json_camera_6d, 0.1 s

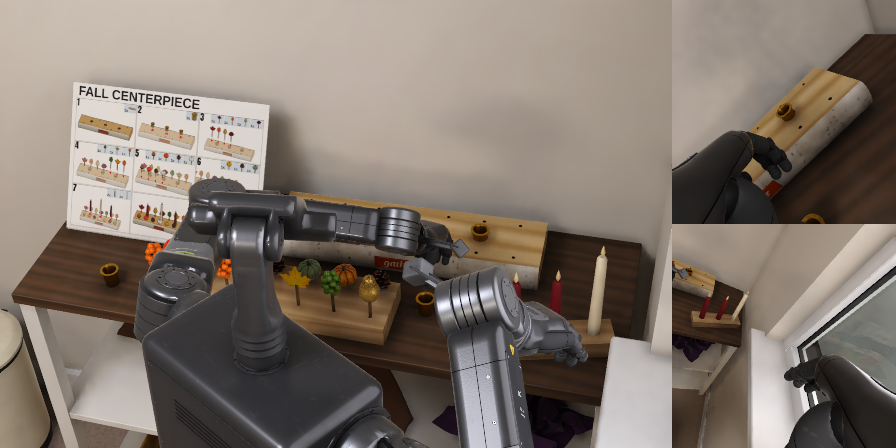R 219 178 1320, 6 77 64, 72 -47 51, 96, tips 15 -12 123, 21 106 124, 4 106 125, -13 107 122, -28 104 102. L 177 84 2029, 10 71 69, -42 66 -62, 53, tips 15 -13 124, 24 -80 125, 7 -80 125, -10 -40 66, -22 -39 59. Base. Camera 1446, -6 -77 -63
{"right": {"position": [0.219, 0.178, 1.320], "rotation": [-0.694, -0.428, 0.579, 0.718, -0.473, 0.510], "gripper": 0.096, "thumb": [0.015, -0.012, 0.123], "index": [0.021, 0.106, 0.124], "middle": [0.004, 0.106, 0.125], "ring": [-0.013, 0.107, 0.122], "little": [-0.028, 0.104, 0.102]}, "left": {"position": [0.177, 0.084, 2.029], "rotation": [0.903, 0.229, -0.363, -0.418, 0.662, -0.622], "gripper": 0.053, "thumb": [0.015, -0.013, 0.124], "index": [0.024, -0.080, 0.125], "middle": [0.007, -0.080, 0.125], "ring": [-0.010, -0.040, 0.066], "little": [-0.022, -0.039, 0.059]}, "base": [0.000, 0.000, 0.000]}

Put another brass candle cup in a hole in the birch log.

{"right": {"position": [0.218, 0.178, 1.320], "rotation": [-0.694, -0.427, 0.580, 0.718, -0.473, 0.510], "gripper": 0.096, "thumb": [0.015, -0.012, 0.123], "index": [0.021, 0.106, 0.124], "middle": [0.004, 0.106, 0.125], "ring": [-0.013, 0.107, 0.122], "little": [-0.028, 0.104, 0.102]}, "left": {"position": [0.163, 0.115, 2.028], "rotation": [0.892, 0.243, -0.382, -0.442, 0.651, -0.617], "gripper": 0.053, "thumb": [0.015, -0.013, 0.124], "index": [0.024, -0.080, 0.125], "middle": [0.007, -0.080, 0.125], "ring": [-0.010, -0.040, 0.065], "little": [-0.021, -0.039, 0.060]}, "base": [0.000, 0.000, 0.000]}
